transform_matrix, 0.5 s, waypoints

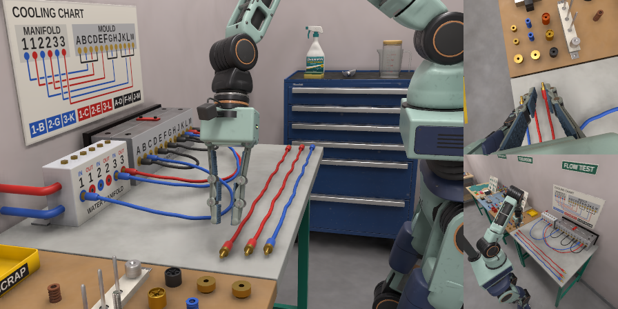R 410 383 82, -2 33 -94, 100 6 0, 23. Base. Camera 185 1081 398, 28 -92 -28, -96 -28 -3
matrix: -0.053 0.998 -0.021 0.410 0.941 0.057 0.334 0.383 0.335 -0.002 -0.942 0.082; gripper: 0.023
base: 0.000 0.000 0.000

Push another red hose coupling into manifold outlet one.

matrix: -0.035 0.999 -0.015 0.411 0.941 0.038 0.337 0.378 0.337 -0.002 -0.941 0.071
